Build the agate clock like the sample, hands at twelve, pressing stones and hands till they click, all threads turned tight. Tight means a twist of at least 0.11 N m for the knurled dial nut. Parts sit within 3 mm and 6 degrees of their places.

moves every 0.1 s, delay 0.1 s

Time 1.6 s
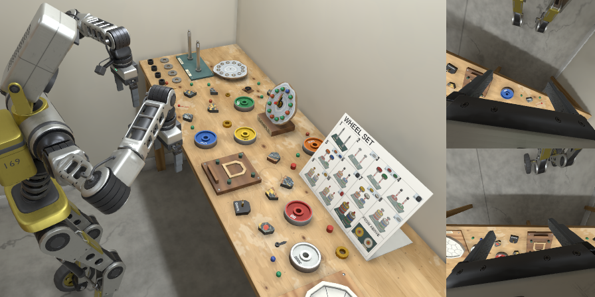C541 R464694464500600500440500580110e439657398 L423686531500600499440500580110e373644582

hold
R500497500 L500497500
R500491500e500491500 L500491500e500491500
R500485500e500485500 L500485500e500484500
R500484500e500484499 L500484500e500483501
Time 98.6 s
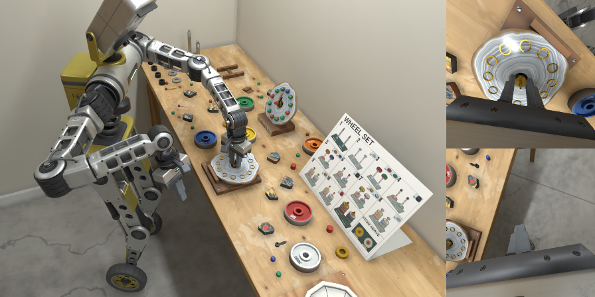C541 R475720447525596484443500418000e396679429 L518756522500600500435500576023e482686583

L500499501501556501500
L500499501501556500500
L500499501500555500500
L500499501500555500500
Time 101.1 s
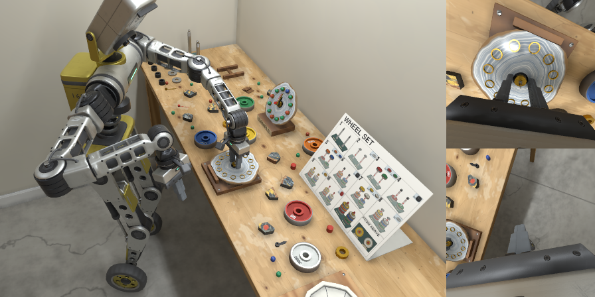C541 R475720447525596484443500418000e396679429 L518756522499600500441499581033e482686583

L500500500500445500500
L500501500500444500500
L500500500500444499500
L500500500500445499500
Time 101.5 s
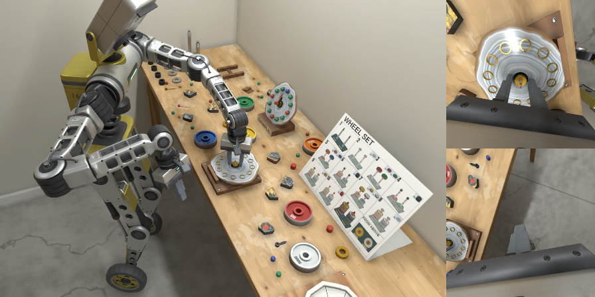C541 R475720447525596484443500418000e396679429 L518756522499600500401499513033e482685582

L500500500499445500500
L500500500499444500500
L500500500500444500500
L500500500500445500500
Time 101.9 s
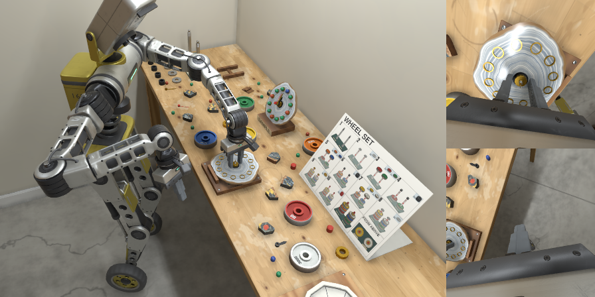C541 R475720447525596484443500418000e396679429 L518756522500600500423499437033e482685583

L500500500500445500500
L500500500500445499500
L500500500501444499500
L500500500500444500500
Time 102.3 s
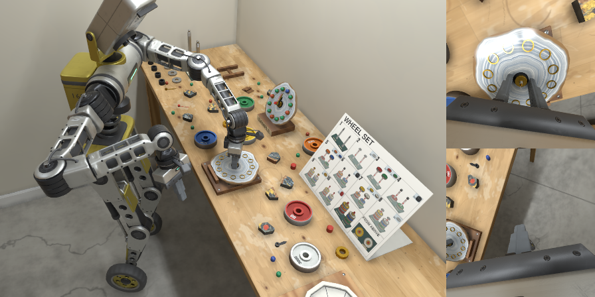C541 R475720447525596484443500418000e396679429 L518756522500600500493500400033e482684583

L500499500500445500500
L500500500500445500500
L500500500500444500500
L500500500500444500500
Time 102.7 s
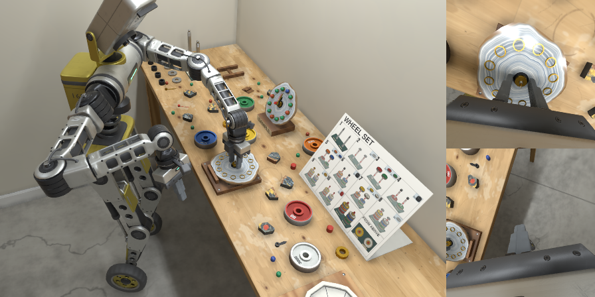C541 R475720447525596484443500418000e396679429 L518756522500600500567500426033e482684582

L501500500500445500500
L500500500500445499500e500495499
L500500500500457500500
L499500500500478500500
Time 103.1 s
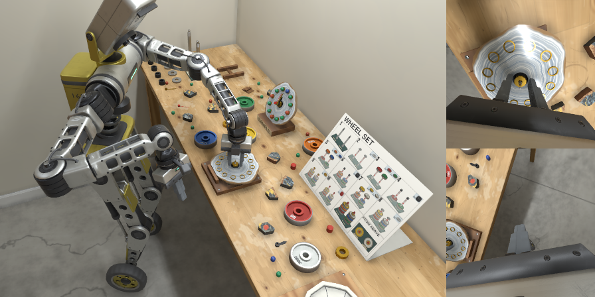C541 R475720447525596484443500418000e396679429 L518756522500600500600500498033e482683582

hold
hold
hold
L501500500500500500483
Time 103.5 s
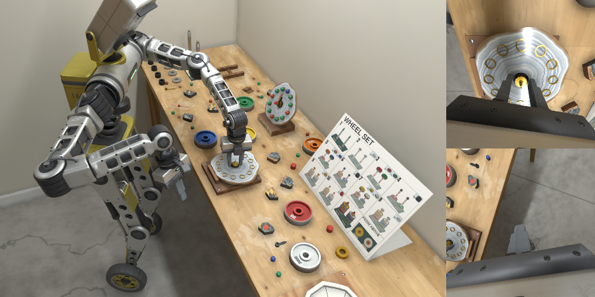C541 R475720447525596484443500418000e395679429 L518756522500600500598500518033e482682582

hold
L500500500
hold
L499500500500512500500
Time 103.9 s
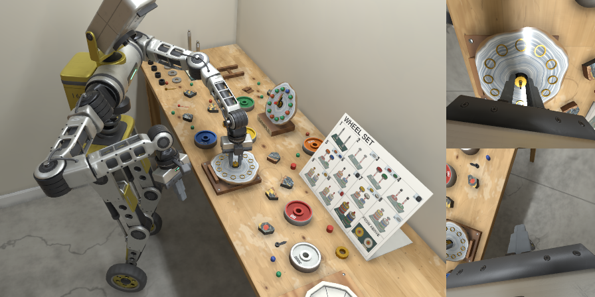C541 R475720447525596484443500418000e395679429 L518756522500600500598500518023e482682582

L499500500500532500492
L500500500500546501500
L500500500500551501500
L499500500500552500500
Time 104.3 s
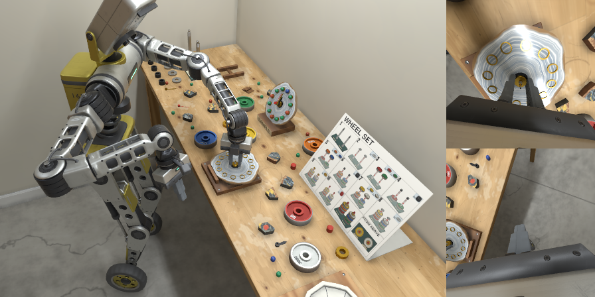C541 R475720447525596484443500418000e395679429 L518756522500600500595500470023e482683582

L499500500500552500500
L499500500501552501500
L499500500501552501500
L499500500500552501500
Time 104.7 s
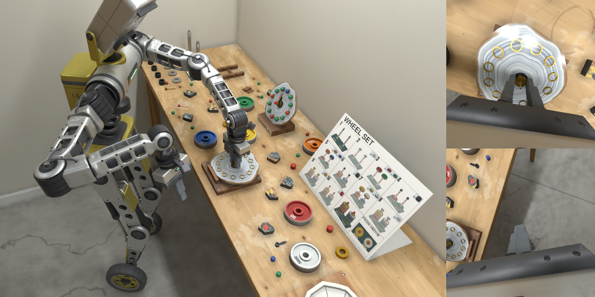C541 R475720447525596484443500418000e395679429 L518756522500600500548500412023e482684582

L499500501500552500500
L499500501500552500500
L499500501501552500500
L499499501501552501500
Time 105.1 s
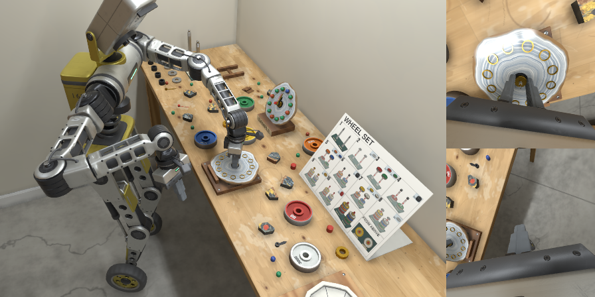C541 R475720447525596484443500418000e395679429 L518756522500600499474499403023e482684583

L499499501501553501500
L499499501501552500500
L500499501500552500500
L500499501500552500500
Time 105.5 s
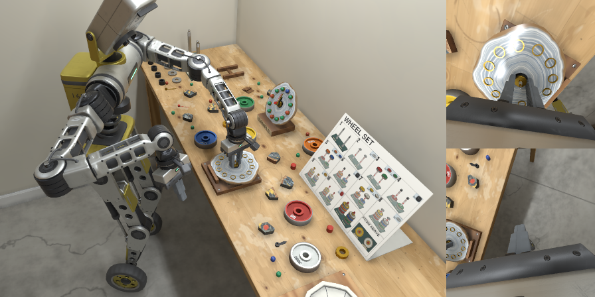C541 R475720447525596484443500418000e395679429 L518756522500600500414500448023e482685583

L500499501501552500500
L500499501501552500500
L500499501501552500500
L500499501500552500500
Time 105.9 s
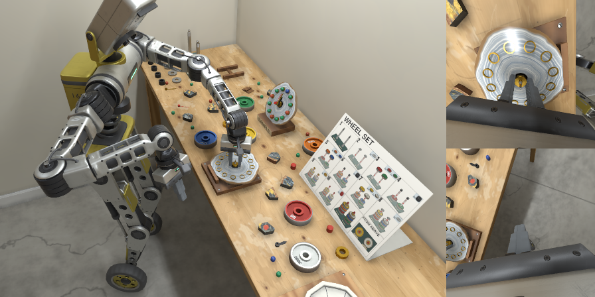C541 R475720447525596484443500418000e395679429 L518756522500600500402500521023e482685583

L499499500500553501500
L498499500500553501500
L498499500500553501500
L498500500501542500500
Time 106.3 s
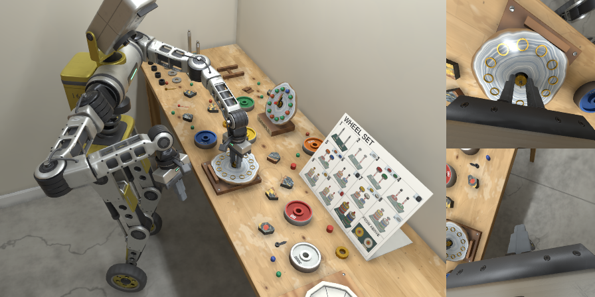C541 R475720447525596484443500418000e395679429 L518756522500600500443500583024e482686583

L499500501501522500500
hold
hold
hold
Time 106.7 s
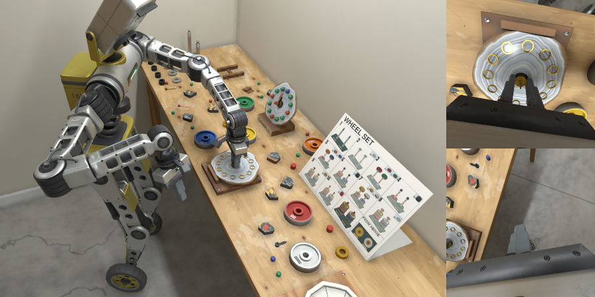C541 R475720447525596484443500418000e395679429 L518756522500600500469500595023e482686583

L499500501500500500510
hold
hold
hold
